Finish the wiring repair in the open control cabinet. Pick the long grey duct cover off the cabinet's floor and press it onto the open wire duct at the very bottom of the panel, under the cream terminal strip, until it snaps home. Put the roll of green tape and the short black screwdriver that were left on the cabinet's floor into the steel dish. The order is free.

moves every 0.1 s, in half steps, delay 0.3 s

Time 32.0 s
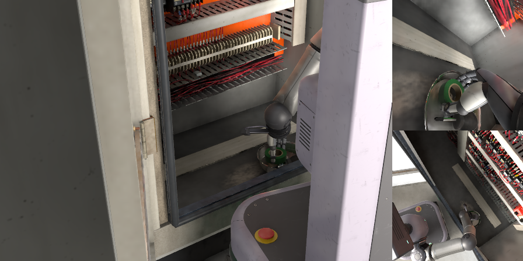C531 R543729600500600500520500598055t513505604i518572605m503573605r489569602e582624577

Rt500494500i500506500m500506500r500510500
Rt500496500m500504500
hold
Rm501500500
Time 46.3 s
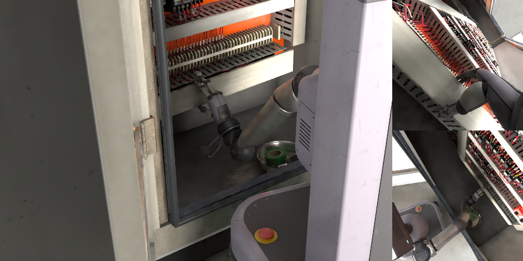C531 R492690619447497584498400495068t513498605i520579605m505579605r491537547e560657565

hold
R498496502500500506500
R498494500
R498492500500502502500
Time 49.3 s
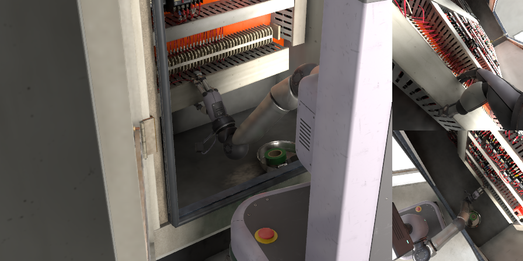C531 R489688620450499586498400498068t513498605i519579605m505579605r491537547e558656565

Rt500499500i500501500m500501500
Rt500498500i500502500m500502500
R500500502t500498500i500504500m500503500
Rt500497500i501504500m500504500
R502500500t500496499i501507499m500506500r500498503
Rt500498500i501506499r500498505
R508498496i501504499r500498506
R512498491500502498500i501501500r500499505
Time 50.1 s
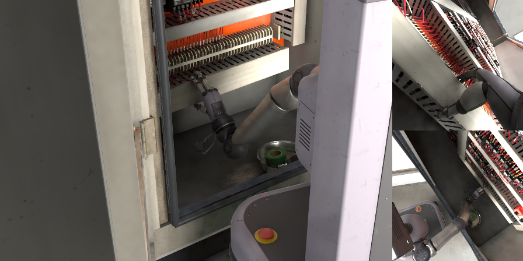C531 R489688620450499586498400498077t512493604i519583605m505583605r491537547e558656565

R515500487i500499501
R513500485502502498500r500500502
R509500488502502498500i500498501
hold
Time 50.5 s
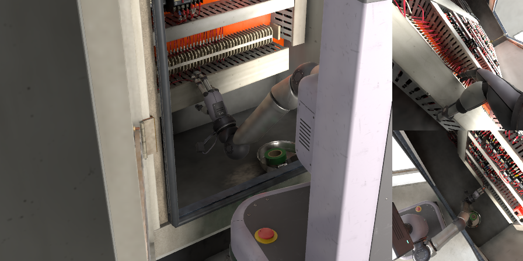C531 R490688620450499586498400498081t512491604i520589604m505587605r491534553e559655566

hold
hold
Rt500506500i500497500m500495500
R500500500t500514500i500489500m500487500
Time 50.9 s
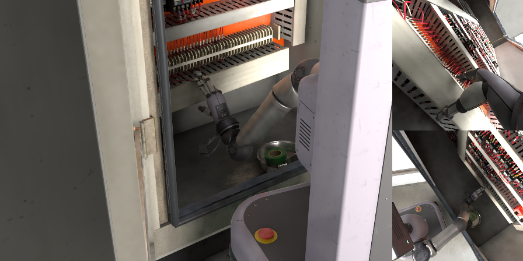C531 R492688618451499587497400497081t512491604i520587605m505587605r491534555e559654566

Rt500513500i500489500m500487500
Rt500511500i500489500m500488500
Rt500505500i500496500m500495500
Rt500504500i500496500m500496500
Rt500503500i500499500
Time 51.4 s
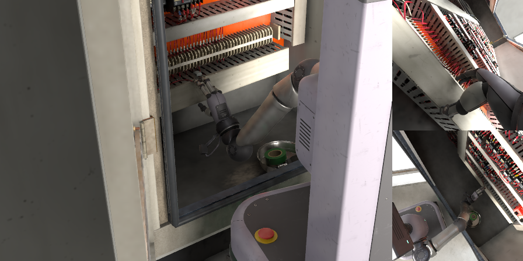C531 R492688618451499587496400497061t513503604i520577605m505576605r491534555e559654566

Rt501511500i500495500m500494500r500500499
Rt500504500i500499500m500498500r501500500
R500498500t500498500i500499500m500501500r500500501
Rr500500501
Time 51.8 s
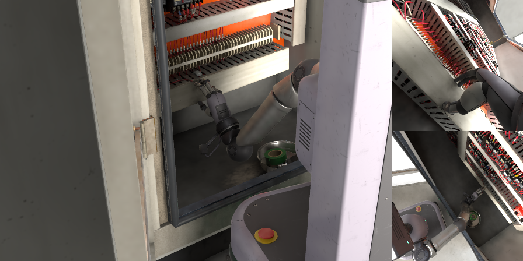C531 R492688618451499587496400497049t513509604i520571606m505570605r491534555e559654566

hold
hold
R498498502
hold
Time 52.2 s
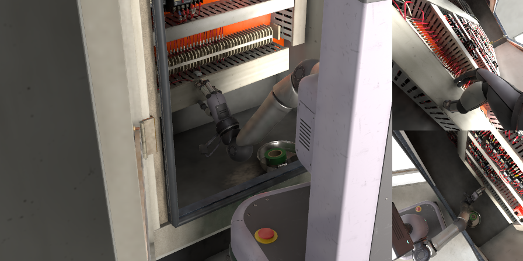C531 R492688618451499587496400497045t513511604i520569606m505569605r492534556e559654566

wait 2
R498498502
R498498504
R496498506
R496500506
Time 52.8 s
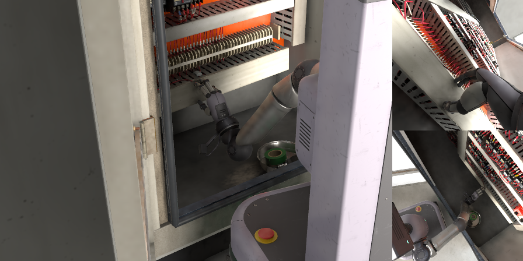C531 R492688618451499587496400497046t513510604i520569606m505569605r492534556e559654566

R494500510
R493500512t500499500
R493498514
R493498516
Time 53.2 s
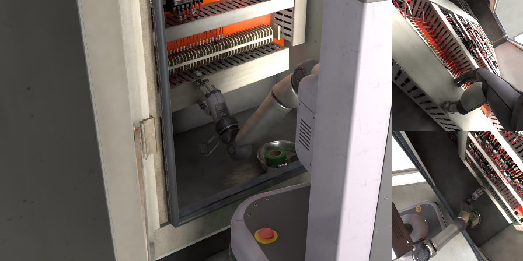C531 R491688618451499587497400497046t513510604i520569605m505569605r492534556e559655566

R493498516i501498500
R493498516t500498501
Rt500497501
Ri500497500
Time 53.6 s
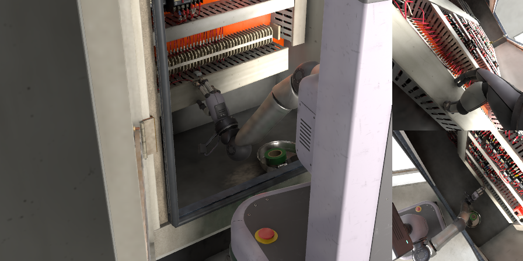C531 R491688618450499587497400497046t512511604i520570605m505569605r492534556e559655566

Rt500496501
hold
Ri500496500
R495498516t500491500i500501500m501505500
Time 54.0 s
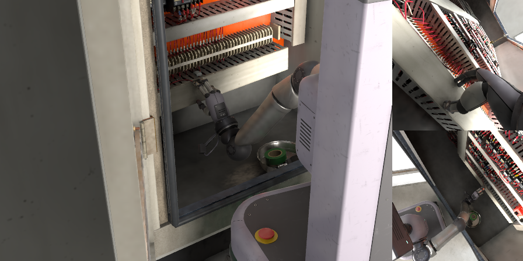C531 R491688618450500587497400498046t513511604i520571605m505569605r492534556e559655566

R500498506t500481499i500509500m501514500
R508498494t500479498i500512500m501515500
R515498481496502498500t500478498i500512500m500513500
R522492465490502494500t500496500m500504500
